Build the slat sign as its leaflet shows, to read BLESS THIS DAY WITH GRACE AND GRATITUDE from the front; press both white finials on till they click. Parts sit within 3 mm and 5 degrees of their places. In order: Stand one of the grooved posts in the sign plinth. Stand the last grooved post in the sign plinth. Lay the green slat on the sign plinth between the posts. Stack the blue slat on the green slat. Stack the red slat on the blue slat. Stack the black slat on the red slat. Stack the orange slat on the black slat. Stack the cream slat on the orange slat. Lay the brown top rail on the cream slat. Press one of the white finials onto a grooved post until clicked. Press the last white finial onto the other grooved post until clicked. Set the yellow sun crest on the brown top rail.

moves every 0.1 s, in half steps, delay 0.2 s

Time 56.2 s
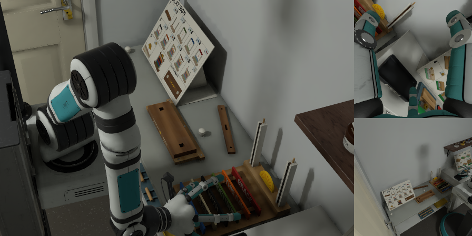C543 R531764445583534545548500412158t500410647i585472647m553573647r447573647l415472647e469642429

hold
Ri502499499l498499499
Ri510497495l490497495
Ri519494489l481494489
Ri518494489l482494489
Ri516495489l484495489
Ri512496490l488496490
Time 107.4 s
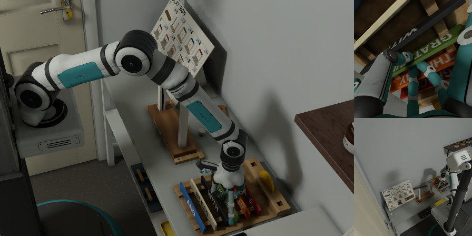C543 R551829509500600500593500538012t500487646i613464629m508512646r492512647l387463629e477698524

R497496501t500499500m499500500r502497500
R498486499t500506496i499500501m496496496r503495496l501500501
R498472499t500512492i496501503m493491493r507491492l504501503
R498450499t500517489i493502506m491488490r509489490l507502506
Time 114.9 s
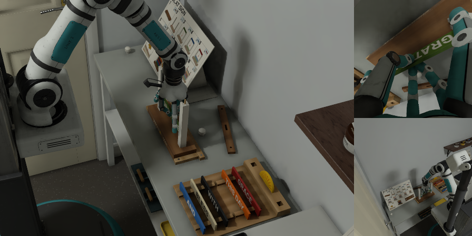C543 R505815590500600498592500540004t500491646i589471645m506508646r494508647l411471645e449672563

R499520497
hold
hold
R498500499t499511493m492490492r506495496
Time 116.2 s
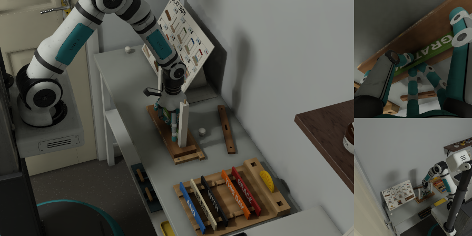C543 R505824590501600498592500540009t500488646i589471645m507510646r492510646l411471645e454676565

R496462494i516495491m501501501l487495492
R491452490t500499501i516495491m501501501l487495492
R474460477i512496491l488496492
R455478461i509497493l491497493
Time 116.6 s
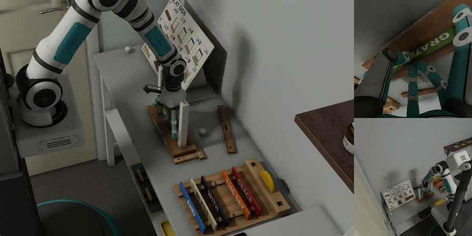C543 R504818590501600498592500540014t500485646i596469641m508512646r491512646l405469642e450673563

R444488440i504498496l492498494
R441492424502502501500i507498494l494498495
R457494411i504499496
R478496402l497499497
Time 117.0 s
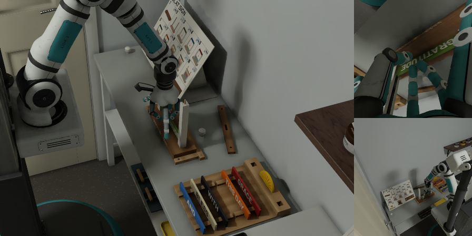C543 R496812582501600498592500540014t500485646i608465634m509512646r491512646l393465633e442666557

R504500399i503499497
R525502400
R539504404
R545504406
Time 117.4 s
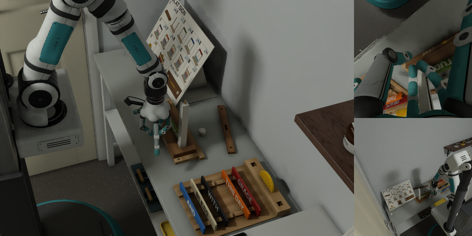C543 R490812561501600500592499539014t500485646i609465633m509512646r491512646l388464630e438663548

R548506407i504499496
R550506408
R550506408498502499500i503499497
R549506410
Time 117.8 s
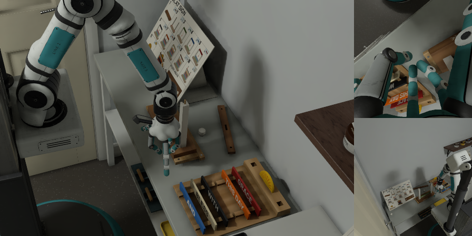C543 R500813540501600500592499539014t500485646i611464631m509512646r491512646l388464629e444665539

R549506410
R549508410500500500500
R548508409
R546510413
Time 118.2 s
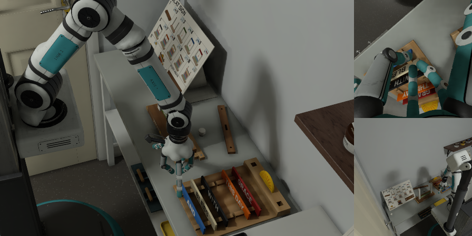C543 R511815520501600500592499538014t500485646i611464631m509512646r491512646l388464629e451670530

R538516429498502499500
R528522449
R515526472498500499500
R504524489
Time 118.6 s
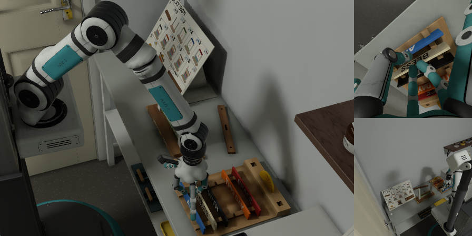C543 R521818502500600501593500538014t500485646i611464631m509512646r491512646l388463629e458677521

R501512498
hold
R497498501
hold
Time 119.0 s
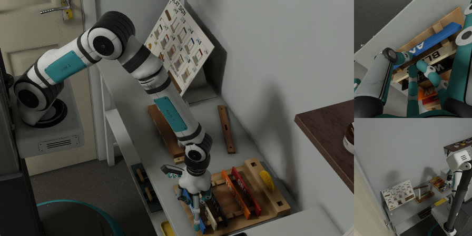C543 R523823498500600500593500538014t500485646i611464631m509512646r491512646l388463629e462681518

hold
hold
R497498501
R497498503
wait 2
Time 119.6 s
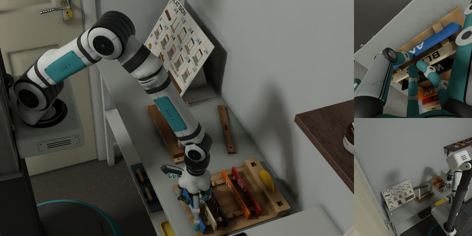C543 R523823498500600500593500538014t500485646i611464631m509512646r491512646l388463629e462681519

hold
R501504498
R501512498
R501520498
R503524499
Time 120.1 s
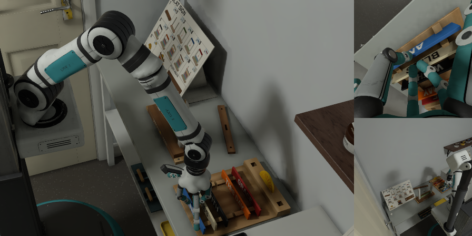C543 R523823498500600500593500538014t500485646i611464631m509512646r491512646l388463629e462681519

R500522500
R497516501
hold
hold
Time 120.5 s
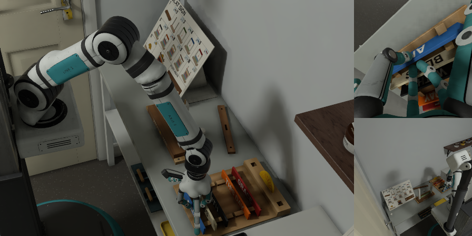C543 R524828498500600500593500538014t500485646i611464631m509512646r491512646l388463629e465684518

hold
Rt500503500i502499498m499498500r502498500
R497498501t500505500m498497500r503496500
Rm498496500
Rt500505500i501500499m497496500r503496500
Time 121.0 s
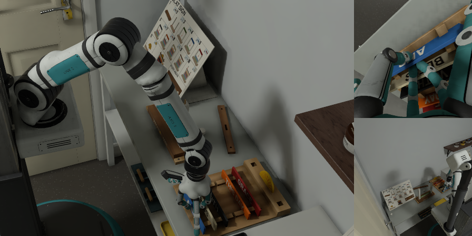C543 R523829498500600500593500538014t500485646i611464631m509512646r491512646l388463629e465685517

Rt500499500m497496500
Rt500501499m499499499r501498499
R498486499t500507496i499500500m496495496r504494496l501500501
R498470499t500514492i497501503m493491493r507491493l503501503
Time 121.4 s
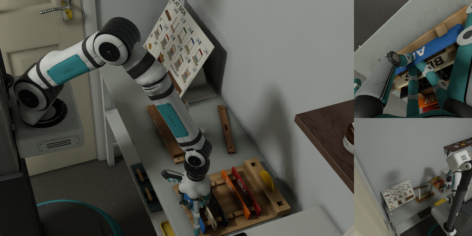C543 R523829498500600500593500538007t500489647i612464630m507509647r493509648l388463629e465685518

R497448501t500517490i494502505m491489491r509488491l505502504
R495430507501500498500i494502505r509488490l506502505
R489430528504500495500i494502505m491489491l506502505
R482438553505500493500i494502504r509488491l506502505
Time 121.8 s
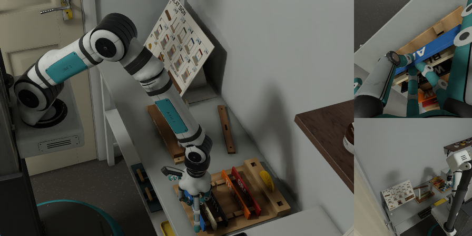C543 R523823498500600500593500538004t500490646i608465634m506508646r494508647l390464631e462681519

R477442571504500489500i496501503l506502504
R471440581507500488500l506502504
R470438585507500488500l506502504
R470438585507500488500l506502504
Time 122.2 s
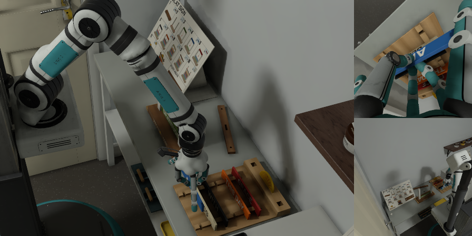C543 R520809509506600502592493537004t500490646i599468640m506508646r494508646l397467637e451670525

R470440585508500486500
R471440583508500486500l506502503
R471440583509500488500l506502503
R472440584509500488500
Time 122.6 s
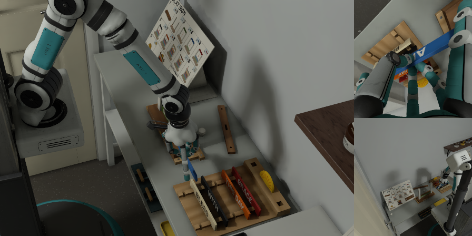C543 R514796528517598507591482537004t500490646i600467640m506508646r494508646l403469641e434661534

R472440584508498486500
R471440583508498486500l503501502
R470440585509500488500
R472442586509500488500
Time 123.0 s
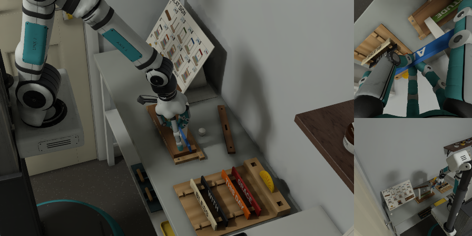C543 R508782547527596511589471536004t500490646i600467640m506508646r494508646l409470644e415656539

R471446587508500490500
R472452590505500491500
R471464592504500495500
R473474588505498498500
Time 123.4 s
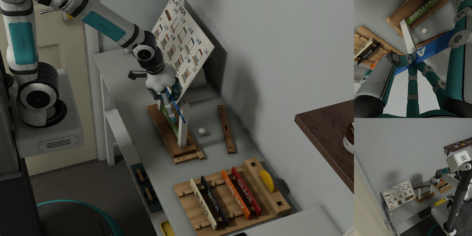C543 R502770566536592516586461534004t500490646i600467640m506508646r494508646l411471645e398655538

R484490569
R497508548
R506520528
R513522511502500501500
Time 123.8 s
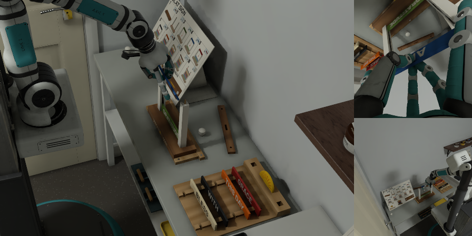C543 R497764585538591518584458533004t500490646i600467640m506508646r494508646l411471645e394655535

R508514501
hold
R499498497
hold
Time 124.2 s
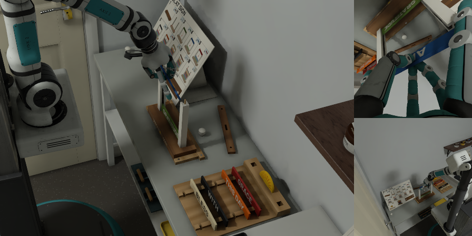C543 R498769589538591518585458533004t500490646i600467640m506508646r494508646l411471645e400655538

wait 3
R501500496
hold
hold
R499498497
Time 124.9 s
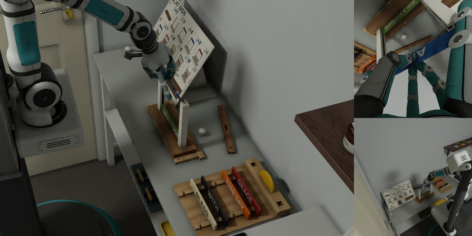C543 R499769589538591519584458533004t500490646i600467640m506508646r494508646l411471645e400655538

hold
R503500497
R513504499499498497500
R517506500
R513508501
R506508500
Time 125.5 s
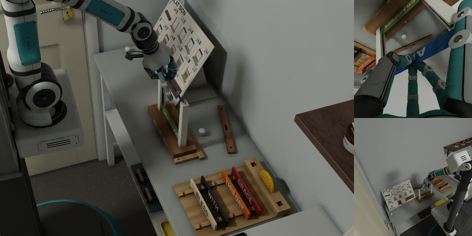C543 R500769589538590519584457534004t500490646i600467640m506508646r494508646l411471645e401655539

R503506499
R501504496499500497500
R501502492
R500502494498500499500
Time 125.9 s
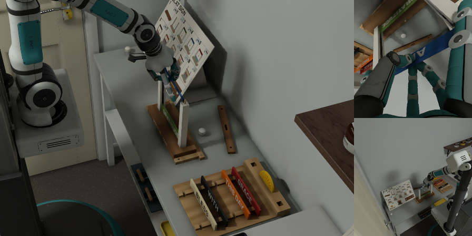C543 R502771589539590518584457534004t500490646i600467640m506508646r494508646l411471645e404655540

R499502497496500499500
R500502500493500502500
R500502500492500510500m490489492r509489492
R503500499490500520500
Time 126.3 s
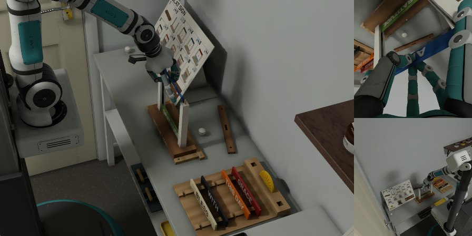C543 R502772589540590517583457535004t500490646i600467640m506508646r494508646l411471645e405655540

R506500500489500528500
R509500504488500532500
R511502506487500534500
R511506504488500532500
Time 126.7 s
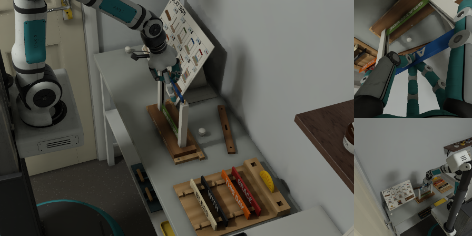C543 R502772589527596510588471538004t500490646i600467640m506508646r494508647l411471645e411655543

R510512502490500526500
R506512500494500517500
hold
hold
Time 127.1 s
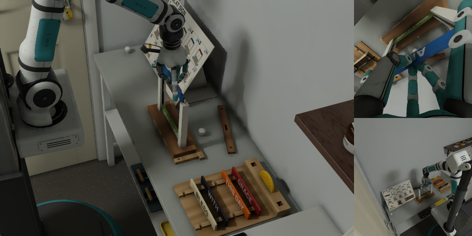C543 R504774590504600501592496539004t500490646i600467640m506508646r494508647l411471645e424658550

hold
hold
hold
R499510497
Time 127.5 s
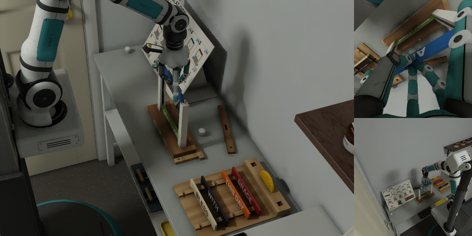C543 R504775590501600500592499539004t500490646i600467640m506508646r494508647l411471645e426659551

R499524497
R499548497
R499568497
R499582497t499515491m490489490r510489491
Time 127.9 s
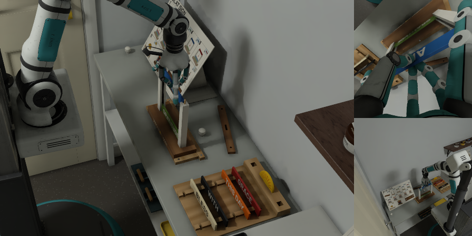C543 R505779590501600500592499539004t500490646i600467640m506508646r494508647l411471645e428659552

R499588497
R499590497
R499584497
R497568497
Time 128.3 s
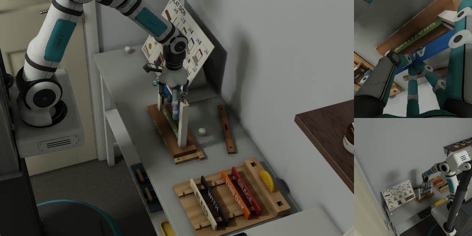C543 R505798590501600499592499539004t500490646i600467640m506508646r494508647l411471645e437664557

R497550497
R499534497
R499520497
R499508497
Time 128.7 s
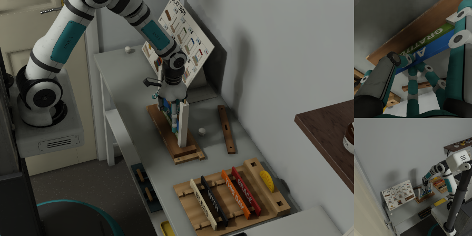C543 R504813590501600500592499539004t500491646i600467640m506508646r494508647l411471645e446670561

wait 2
Rt500507496m495494496r505494496
R498502499t500499500m500499500r500499500
Rm500501500r500501500
Rm500501500r500501500
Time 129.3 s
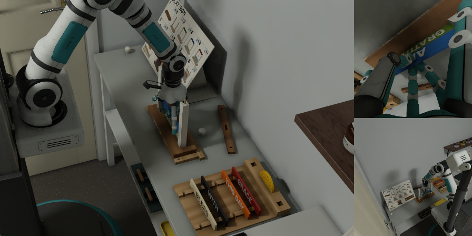C543 R505815590501600500592499539004t500490646i600467640m506508646r494508647l411471645e448671562

Rt500500499m500501499r500501499
R499498497t500499499m501501499r500501499
R499494497t500497499m502502499r498502499
R500490496t500496500m501502500
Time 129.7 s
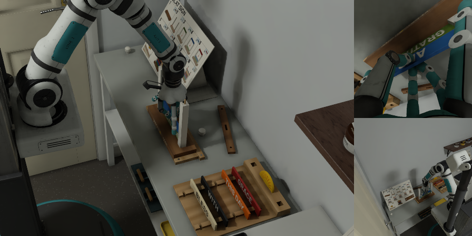C543 R504815590501600500592499539008t500488646i600467640m507510646r493510647l411471645e448671562

R500484496t500498500i502499499r498502500l497499499
R499474497t500499501i506498495m501501501l488496493
R495460496i508497493l484495491
R489452489i507498494r500501500l482494488
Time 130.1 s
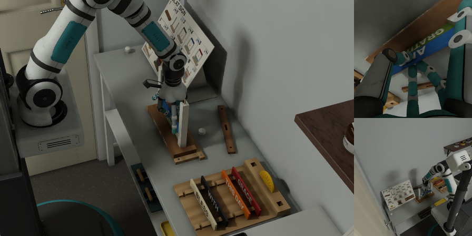C543 R505813590501600500592499539014t500485646i600467640m508512646r491512646l410471645e447671562

R470462472t500499500i507498495l488496491
R452478452m500501500l493498494
R446488428i510497491
R452492411i505498495l496499496
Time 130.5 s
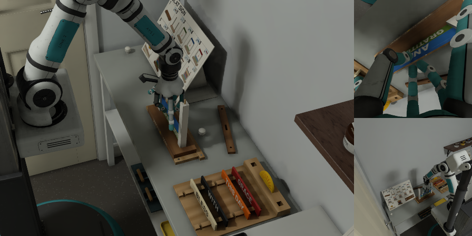C543 R500804586501600500592499540015t500485647i605466636m509512646r491513646l392465633e440665558

R476496399i505498495
R501500396499502502500
R527504397
R546508402
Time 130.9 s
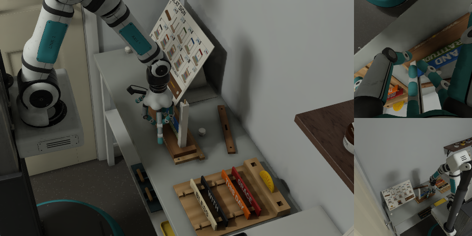C543 R492803566501600500592499539016t500484646i612463630m509513646r491513646l391465633e432660549

R561510412
R573512421
R584514431l494498494
R592516443
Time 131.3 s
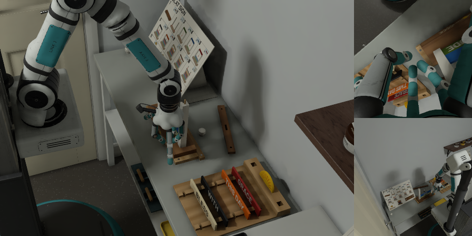C543 R503805546501600501592499539016t500484646i613463629m509513646r491513646l392465633e438662542

R599518454l496498496
R600518461498502499500l496498496
R600516463
R598516462
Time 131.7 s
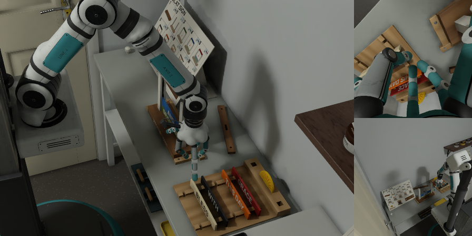C543 R524809534500600500592500539016t500484646i613463629m509513646r491513646l390464632e452670537

R598516462
R598516462
R598516462
R595518464
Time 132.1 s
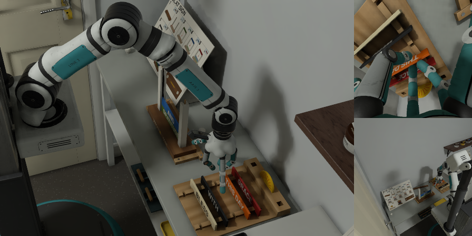C543 R546813526500600500592500538016t500484646i613463629m509513646r491513646l388463630e467683533

R580522469
R561526476
R535528488500502500500
R512526496
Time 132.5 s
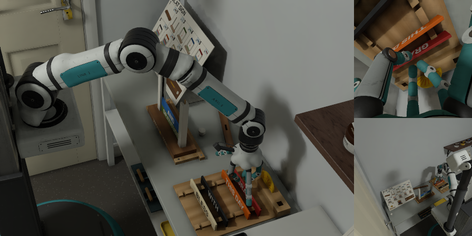C543 R566818518500600500592500538016t500484646i613463629m509513646r491513646l388463630e479700529

R500514500
R498502499
hold
hold
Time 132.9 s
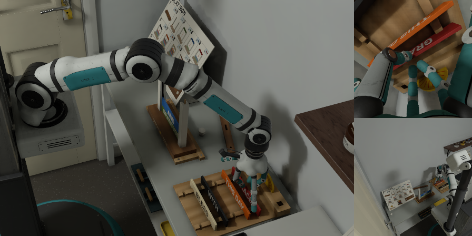C543 R569823517499600500593501537016t500484646i613463629m509513646r491513646l388463630e482707528

hold
hold
R497496503
hold
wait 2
